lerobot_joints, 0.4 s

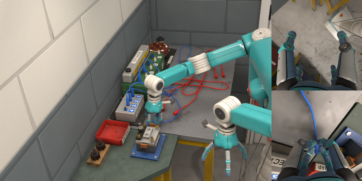R joints 73 13 -47 53 58 -92 -12, 583 -61 828, 6 6 -100, 54 84 8, 9, tips 0 -9 121, 9 0 122, 0 14 122, -14 0 123. L joints 120 97 -110 132 -71 78 -39, 328 346 984, -1 -1 -100, -1 -100 1, 126, tips 0 73 123, 73 0 123, 0 -73 123, -73 0 123. Torso joints 386. Base. Camera 528 1243 1881, 8 -83 -55, -100 -4 -9
{"right_j1.pos": 73.1, "right_j2.pos": 13.4, "right_j3.pos": -47.3, "right_j4.pos": 52.9, "right_j5.pos": 58.3, "right_j6.pos": -92.0, "right_j7.pos": -12.2, "right_grip.pos": 7, "right_thumb_x.pos": 0.0, "right_thumb_y.pos": -8.6, "right_thumb_z.pos": 121.2, "right_index_x.pos": 8.9, "right_index_y.pos": 0.0, "right_index_z.pos": 121.9, "right_middle_x.pos": 0.0, "right_middle_y.pos": 14.1, "right_middle_z.pos": 122.1, "right_ring_x.pos": -14.2, "right_ring_y.pos": 0.0, "right_ring_z.pos": 122.5, "left_j1.pos": 120.0, "left_j2.pos": 96.9, "left_j3.pos": -110.3, "left_j4.pos": 132.3, "left_j5.pos": -71.0, "left_j6.pos": 78.1, "left_j7.pos": -38.7, "left_grip.pos": 100, "left_thumb_x.pos": 0.0, "left_thumb_y.pos": 72.7, "left_thumb_z.pos": 123.1, "left_index_x.pos": 72.8, "left_index_y.pos": 0.0, "left_index_z.pos": 123.1, "left_middle_x.pos": 0.0, "left_middle_y.pos": -72.8, "left_middle_z.pos": 123.1, "left_ring_x.pos": -72.8, "left_ring_y.pos": 0.0, "left_ring_z.pos": 123.1, "t1.pos": 386.2, "forward.pos": 0.0, "left.pos": 0.0, "turn_left.pos": 0.0}

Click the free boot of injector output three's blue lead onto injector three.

{"right_j1.pos": 73.4, "right_j2.pos": 25.8, "right_j3.pos": -48.8, "right_j4.pos": 72.4, "right_j5.pos": 59.9, "right_j6.pos": -97.3, "right_j7.pos": -19.0, "right_grip.pos": 0, "right_thumb_x.pos": 0.0, "right_thumb_y.pos": 9.2, "right_thumb_z.pos": 109.1, "right_index_x.pos": -18.6, "right_index_y.pos": 0.0, "right_index_z.pos": 100.0, "right_middle_x.pos": 0.0, "right_middle_y.pos": -15.5, "right_middle_z.pos": 101.4, "right_ring_x.pos": 15.3, "right_ring_y.pos": 0.0, "right_ring_z.pos": 102.2, "left_j1.pos": 119.9, "left_j2.pos": 96.9, "left_j3.pos": -110.4, "left_j4.pos": 132.3, "left_j5.pos": -71.1, "left_j6.pos": 78.0, "left_j7.pos": -38.7, "left_grip.pos": 100, "left_thumb_x.pos": 0.0, "left_thumb_y.pos": 72.7, "left_thumb_z.pos": 123.1, "left_index_x.pos": 72.8, "left_index_y.pos": 0.0, "left_index_z.pos": 123.1, "left_middle_x.pos": 0.0, "left_middle_y.pos": -72.8, "left_middle_z.pos": 123.1, "left_ring_x.pos": -72.8, "left_ring_y.pos": 0.0, "left_ring_z.pos": 123.1, "t1.pos": 386.9, "forward.pos": 0.0, "left.pos": 0.0, "turn_left.pos": 0.0}
